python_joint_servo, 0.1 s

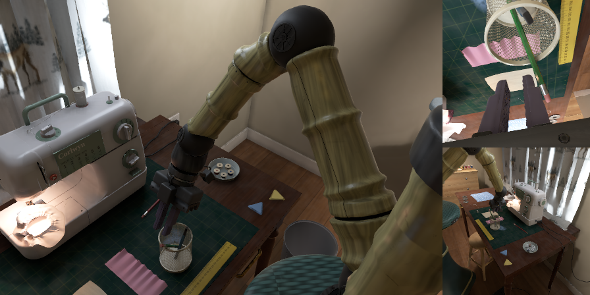R joints -15 44 24 116 24 31 57, 349 318 145, -35 34 -87, -70 -72 0, 17. Torso joints 684. Camera -165 296 812, 76 -14 -64, -12 -99 7
arm.servo_j([-0.264, 0.766, 0.423, 2.023, 0.422, 0.549, 0.989])
arm.gripper.move(0.017)
torso.move(0.684)

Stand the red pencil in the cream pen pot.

arm.servo_j([-0.251, 0.748, 0.417, 2.013, 0.415, 0.582, 0.989])
